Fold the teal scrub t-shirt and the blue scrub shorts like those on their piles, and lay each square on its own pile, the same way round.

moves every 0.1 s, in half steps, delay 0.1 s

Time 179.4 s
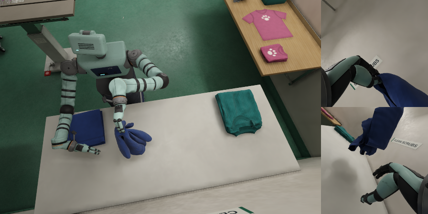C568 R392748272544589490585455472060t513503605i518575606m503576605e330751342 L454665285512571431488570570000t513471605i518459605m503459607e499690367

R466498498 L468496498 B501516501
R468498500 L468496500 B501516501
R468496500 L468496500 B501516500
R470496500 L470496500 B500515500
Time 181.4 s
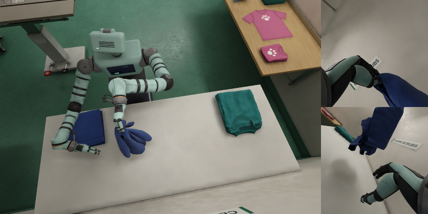C568 R393748271544589490585455473060t513503605i518575606m503576605e345748346 L454666285512571431488570570000t513471605i518459605m503459607e505686361

L495494507 B500502500
R498496504
hold
hold
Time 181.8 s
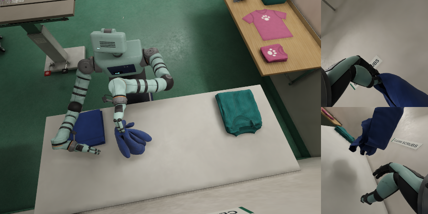C568 R392748272544589490585455473060t513503605i518575606m503576605e345747346 L454665285512571431488571570000t513471605i518459605m503459607e505686361

hold
hold
hold
hold
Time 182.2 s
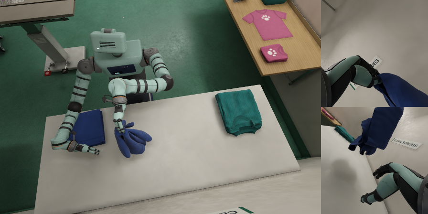C568 R392748271544589490585455473060t513503605i518575606m503576605e345747346 L454665285512571431488570570000t513471605i518459605m503459607e505686361

hold
hold
hold
hold
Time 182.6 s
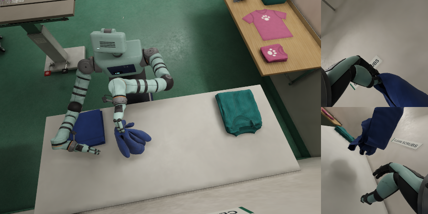C568 R392748272544589490585455473060t513503605i518575606m503576605e345747346 L454665285512571431488570570000t513471605i518459605m503459607e505686361

hold
hold
R512498503498498496500
R522500503499498492500
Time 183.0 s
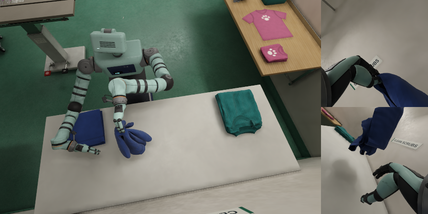C568 R392748272544589490585455473060t513503605i518575606m503576605e345747346 L454665285512571431488570570000t513471605i518459605m503459607e505686361

R530502502497496490500
R538506503496494485500
R546506502496494483500
R550508502496494481500
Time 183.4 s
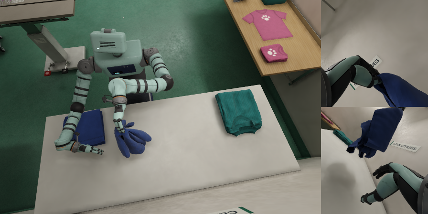C568 R399749271552585490582447476060t513503605i518575606m503576605e349750346 L454665285512571431488570570000t513471605i518459605m503459607e505686361

R550508502494492481500
R550508502494492481500
R552506502494494481500
R550506500494494481500
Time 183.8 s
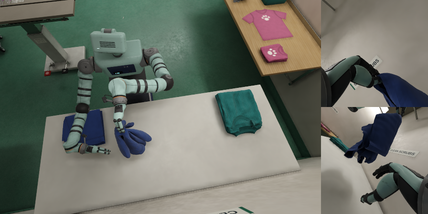C568 R410752271564576491574436483060t513503605i518575606m503576605e357753346 L454665285512571431488570570000t513471605i518459605m503459607e505686361

R546508502496494481500
R542506503496494483500
R532504502497496488500
R524502503499498492500 Li496527483
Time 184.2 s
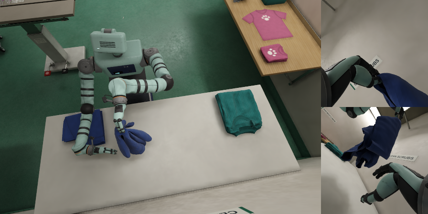C568 R421754271575566492565425488060t513503605i518575606m503576605e365754346 L454665285512571431488570570000t513471605i518459605m503459607e505686361

R514498504498498496500
hold
hold
R500496504
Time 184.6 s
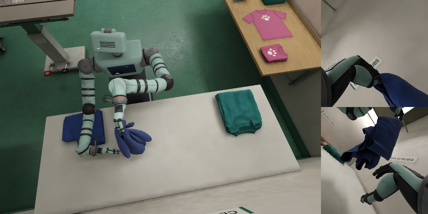C568 R424754270577563492562422490060t513503605i518575606m503576605e367753345 L454665285512571431488570570000t513471605i518459605m503459607e505686361

hold
hold
R502496504
R503496504
hold
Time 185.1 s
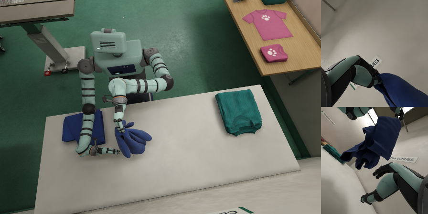C568 R425754270577563492562423490060t513503605i518575606m503576605e368753345 L454665285512571431488570570000t513471605i518459605m503459607e505686361

hold
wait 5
R500492504 L501492506
R499478506498500500500e506476499 L499480508e489506495
R499462506e508448501 L499462510498500500500e479504493
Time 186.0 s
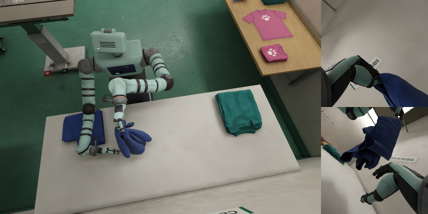C568 R425754270577563492563423490060t513503605i518575606m503576605e368753345 L454665285512571431488570570000t513471605i518459605m503459607e505686361

R501448506e508426501 L501450510e476494499
R501442508e510420499 L501444510e470488500
R499448506e510420499 L501448506e471484503
R500458504e510420499 L502458500e479480506
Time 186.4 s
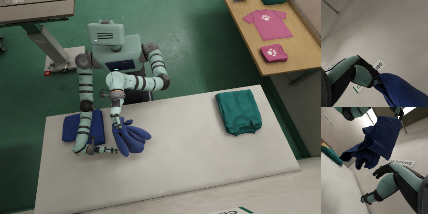C568 R425742271577563492562422491060t513503605i518575606m503576605e369741346 L454653287512570430488571569000t513471605i518459605m503459607e500684361

R502464502e510418497 L500464498e483480506
R500464502e509410495 L502466500e483482506
R499458506e506412497 L502464502e479484506
R501446510498500500500e504422500 L502462502e475484505
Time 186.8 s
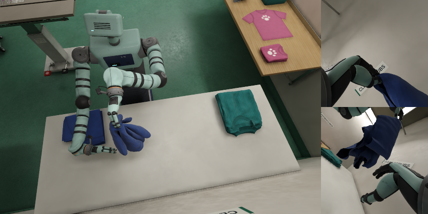C568 R424734270577563492562422491060t513503605i518575606m503576605e371724346 L454645286512571430488571569000t513471605i518459605m503459607e495680362

R500442514496500500500e500410496 L500466502e471488505
R501454512e498390496 L500478500e473496505
R501474512498502502500e498428496 L500492500500500500500e476510501
Re500484500 L502500500e484512498
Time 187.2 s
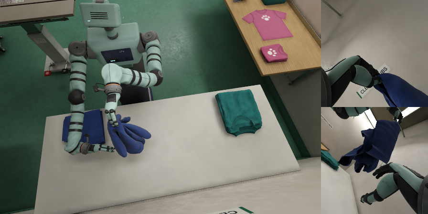C568 R425724271578562491562422492060t513503605i518575606m503576605e371701345 L454640286512571430488571570000t513471605i518459605m503459607e488678364

hold
hold
hold
hold
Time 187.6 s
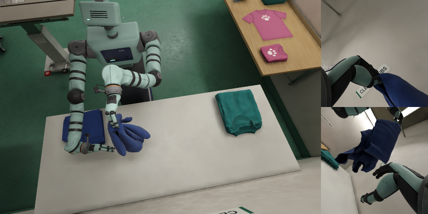C568 R425725271577563491562422492060t513503605i518575606m503576605e371701345 L454641285512571430488571570000t513471605i518459605m503459607e488679363

hold
R497496512504502497500e500520502 L499488510
R495500511509502491500e497540510 L497480512
R492504515514504488500e497552510 L492474513
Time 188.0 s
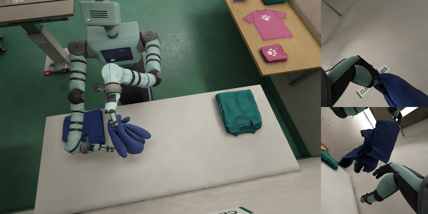C568 R424725271579561491560421490060t513503605i518575606m503576605e371703346 L454639286512571430488571570000t513471605i518459605m503459607e487679363

R492506515516504484500e496546516 L490470517
R490504517519506480500e498542516 L487464521
R490506519522506481500e500546518 L489464521
R492504519522506481500 L489460521
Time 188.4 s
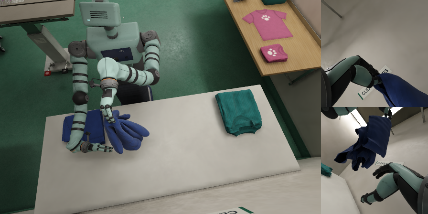C568 R422727274586550497548416474060t513503605i518575606m503576605e370718351 L451633289512571430488571570000t513471605i518459605m503459607e484673364

R492504517523506479500 L491464521
R494504515521506478500 L492466519
R494504515521506478500 L490468517
R496502516522506481500 L490470517
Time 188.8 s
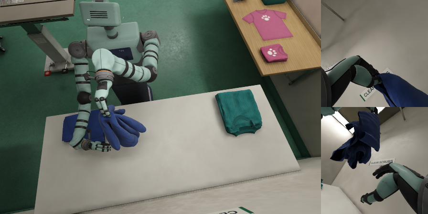C568 R420728276593536500533415458060t513503605i518575606m503576605e371728356 L448626292512571430488571570000t513471605i518459605m503459607e481668365

R496502516522506481500 L492470517
R496502516523506479500 L494472517
R496500516523506479500 L494476517
R496498516522506481500 L494480515
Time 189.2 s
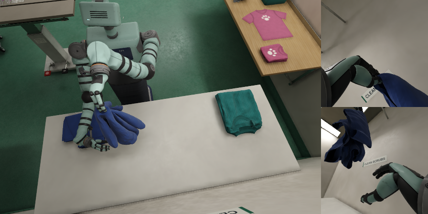C568 R419729279598521501517421441060t513503605i518575606m503576605e373737363 L447621295512571430488571570000t513471605i518459605m503459607e478664366

R498498516521506480500 L494482513
R498500514523504479500 L497486512
R498500514523502479500 L497488512
R502498516522500481500 L497490510
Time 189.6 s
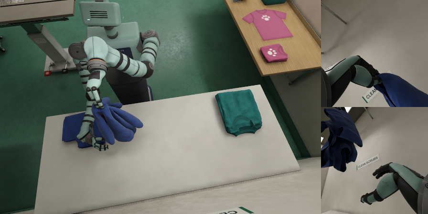C568 R418729281600507500505430429060t513503605i518575606m503576605e375742368 L445619296512571430488571570000t513471605i518459605m503459607e477662366

R504494517524500483500 L497490510
R506494517524500481500 L497490512
R506494517522498481500 L499490512
R510492517522498481500e503516523 L499490510
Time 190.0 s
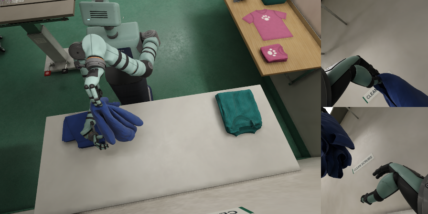C568 R419729284600493500496444417060t513503605i518575606m503576605e377747374 L444617298512571430488571570000t513471605i518459605m503459607e476661367

R514490518524498481500e495520526 L497490510
R514488520524500481500e495520528 L497492510
R516488520524500481500e495518528 L497492510
R520486521524498481500e493516525 L499492510
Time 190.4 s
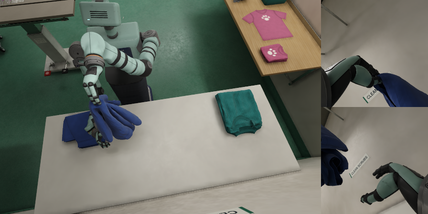C568 R422726288597476497489464407060t513503605i518575606m503576605e377753382 L443616299512571430488571570000t513471605i518459605m503459607e475660367

R520486521522498481500e489516523 L499492510
R522486521522498481500e487514521 L499492508
R523484523522498481500e486512518 L499494508
R525482523524500481500e482510516 L499494508
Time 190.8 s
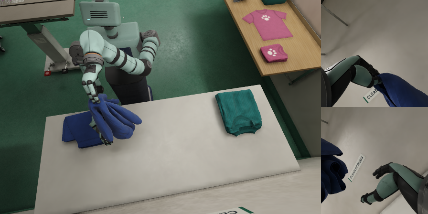C568 R426724291593465494487482403060t513503605i518575606m503576605e375756386 L443615300512571430488571570000t513471605i518459605m503459607e474660367

R525480523524500483500e476506511 L499494508
R527480523524498483500e475502503 L499494508e506492503
R528480521522498483500e474500497 L499494506e510490503
R528478521520498482500
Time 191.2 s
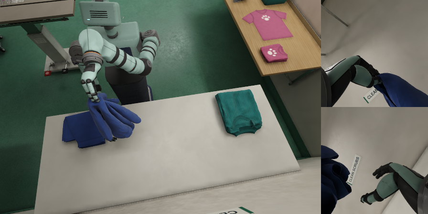C568 R432720296588454486486503401060t513503605i518575606m503576605e369757390 L442615301512571430488571570000t513471605i518459605m503459607e475659367

R526478519520498484500
R520482517516500488500 L499496506
R513488512511500491500e465482472
R507492509e480486479
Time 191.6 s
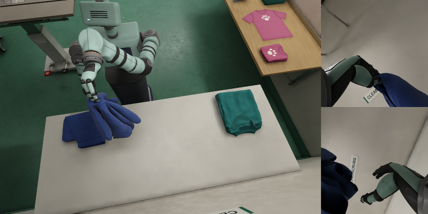C568 R437717299582447480488518402060t513503605i518575606m503576605e359755385 L442615301512571430488571570000t513471605i518459605m503459607e475659368

Re495494493
R502494502500500500500
hold
hold
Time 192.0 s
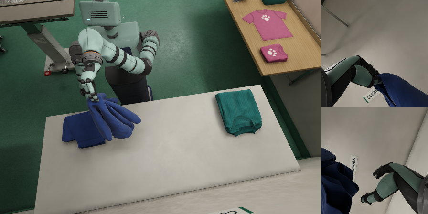C568 R437716299581446479488520403060t513503605i518575606m503576605e356753382 L442615301512571430488571570000t513471605i518459605m503459607e475659368

hold
hold
hold
hold
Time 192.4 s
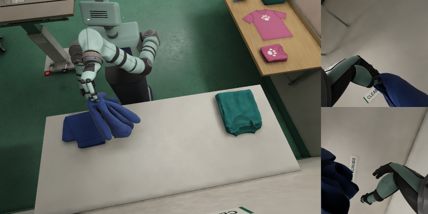C568 R437716299582446479488519403060t513503605i518575606m503576605e356753382 L442615301512571430488571570000t513471605i518459605m503459607e475659368

L505496505
hold
hold
hold
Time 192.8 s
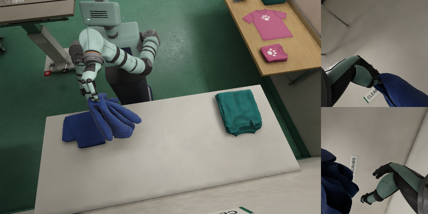C568 R437716299582446479488519403060t513503605i518575606m503576605e356753382 L443615301512571430488571570000t513471605i518459605m503459607e475659368

hold
hold
hold
hold
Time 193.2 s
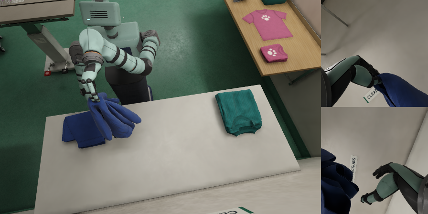C568 R437716299582446479488519403060t513503605i518575606m503576605e356753382 L442615301512571430488571570000t513471605i518459605m503459607e475659368

hold
hold
hold
hold
hold
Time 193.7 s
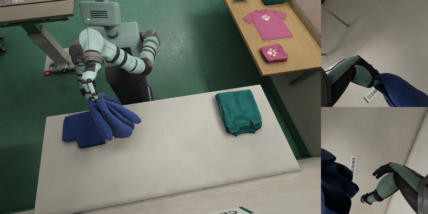C568 R437716299582446479488519403060t513503605i518575606m503576605e356753382 L442615301512571430488571570000t513471605i518459605m503459607e475659368

hold
hold
hold
hold
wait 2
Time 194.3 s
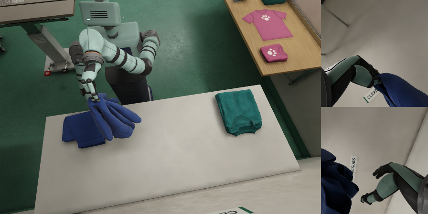C568 R437716299582446479488519403060t513503605i518575606m503576605e356753382 L442615301512571430488571570000t513471605i518459605m503459607e475659368

hold
hold
hold
hold
R504490500496496498500
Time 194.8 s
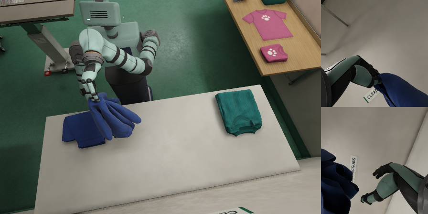C568 R437716299582446479488519403060t513503605i518575606m503576605e356753382 L442615301512571430488571570000t513471605i518459605m503459607e475659368

R508488497492492497500
R513492495492488497500e600522536
R517492494491484495500e590506519
R519488492487482492500e567488494
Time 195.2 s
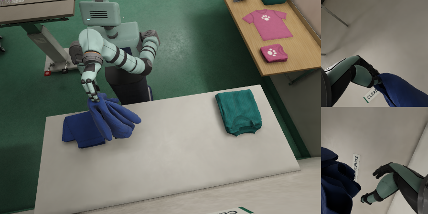C568 R439715298582444487494515401060t513503605i518575606m503576605e369757388 L442615301512571430488571570000t513471605i518459605m503459607e475659368

R519484490485482492500e545478475
R519484490485480492500e529474463 L500496504
R519484490485480492500e517470456
R520484488485480492500e512466451
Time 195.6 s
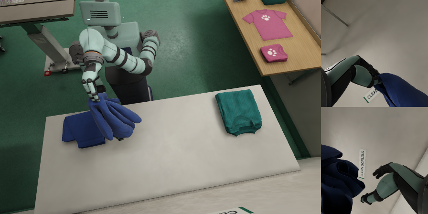C568 R443712296578438508512503401060t513503605i518575606m503576605e381751382 L443615301512571430488571570000t513471605i518459605m503459607e475659368

R522484488485480492500e512460447
R519484490487482492500e514460451
R517484492489484495500e511458455
R513488495491488495500e511462461
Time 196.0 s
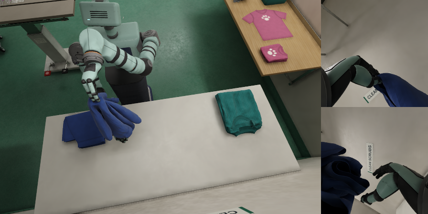C568 R447710293572435524525492403060t513503605i518575606m503576605e383745374 L443615301512571430488571570000t513471605i518459605m503459607e475659368

R508490497492490497500e512468471
Re508480483
hold
R502496504500500500500
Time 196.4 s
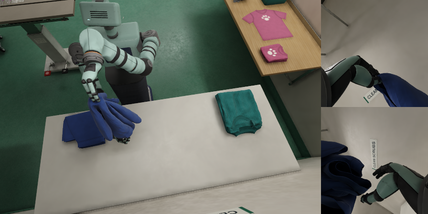C568 R449708292568435533532486406060t513503605i518575606m503576605e385739368 L443615301512571430488571570000t513471605i518459605m503459607e475659368

R502496504
hold
hold
hold
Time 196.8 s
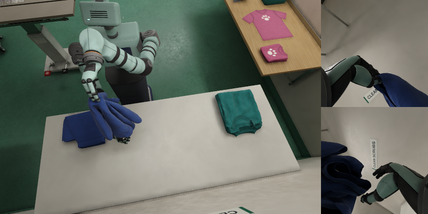C568 R449708292568435533532486406060t513503605i518575606m503576605e385739368 L443615301512571430488571570000t513471605i518459605m503459607e475659368

hold
hold
hold
hold
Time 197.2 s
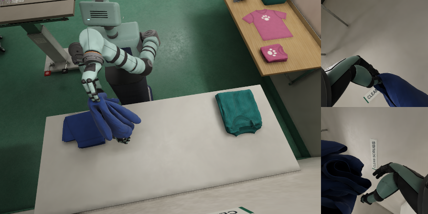C568 R449708292568435533532486406060t513503605i518575606m503576605e385739368 L443615301512571430488571570000t513471605i518459605m503459607e475659368

hold
hold
hold
hold
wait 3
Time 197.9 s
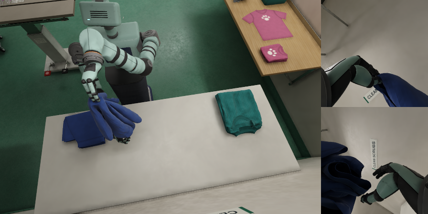C568 R449708292568435533532486406060t513503605i518575606m503576605e385739368 L443615301512571430488571570000t513471605i518459605m503459607e475659368

hold
hold
hold
hold
hold
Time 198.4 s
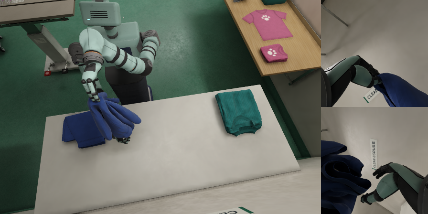C568 R449708292568435533532486406060t513503605i518575606m503576605e385739368 L443615301512571430488571570000t513471605i518459605m503459607e475659368

hold
hold
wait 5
R503492506
R509486509
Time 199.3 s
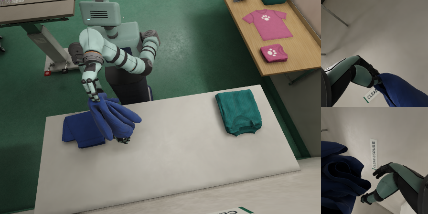C568 R449708293568435533532486406060t513503605i518575606m503576605e385739368 L443615301512571430488571570000t513471605i518459605m503459607e475659368

R515480512
R518476514
R518476514e500498496
R517478512e497496494
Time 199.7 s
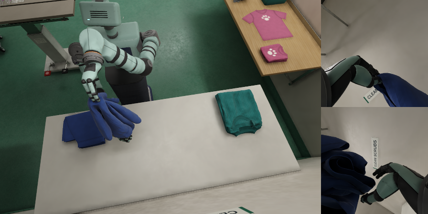C568 R453704294568435533532486406060t513503605i518575606m503576605e387740369 L443615301512571430488571570000t513471605i518459605m503459607e475659368

R515480510e500496496
R511484509
R505490507
hold
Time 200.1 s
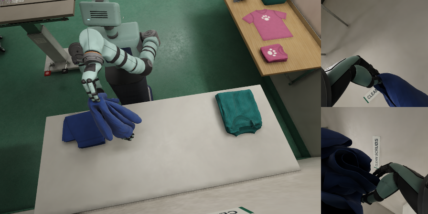C568 R456701296568435533532486406060t513503605i518575606m503576605e386740369 L443615301512571430488571570000t513471605i518459605m503459607e475659368

hold
R500496504
Ri500498500m500497500
Rt500503500i500496500m500495500
Ri500496500m500495500
Ri500496500m500495500
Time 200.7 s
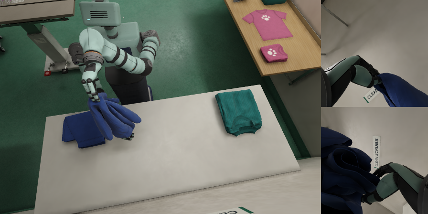C568 R456701296568435533532486406054t513505605i518572605m503572605e386740369 L443615301512571430488571570000t513471605i518459605m503459607e475659368

Rt500503500i500496500m500495500
Ri500496500m500495500
Rt500503500i500495500m500495500
Ri500495500m500495500
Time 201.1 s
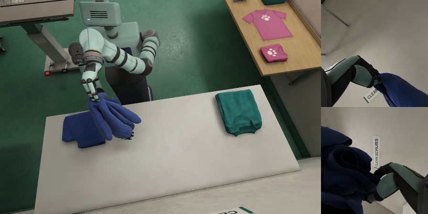C568 R456701296568435533532486406048t513507605i518568606m503567605e386740369 L443615301512571430488571570000t513471605i518459605m503459607e475659368

Rt500503500i500495500m500495500
Rt500503500i500494500m500495500
Rt500504500i500494500m500495500
Rt500504500i500494500m500495500
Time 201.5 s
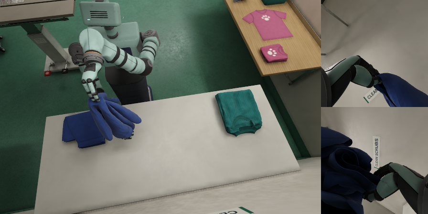C568 R456701296568435533532486406038t513510605i518561606m503561605e386740369 L443615301512571430488571570000t513471605i518459605m503459607e475659368

Rt500505500i500494500m500495500
Rt500505500i500494500m500495500
Rt500506500i500494500m500495500
Rt500506500i500494500m500495500
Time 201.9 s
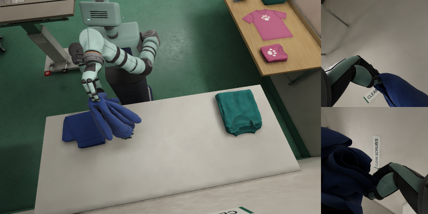C568 R456701296568435533532486406026t513516605i518554606m503555605e386740369 L443615301512571430488571570000t513471605i518459605m503459607e475659368

Rt500507500i500494500m500495500
Rt500507500i500494500m500495500
Rt500507500i500493500m500495500
Rt500507500i500493500m500494500
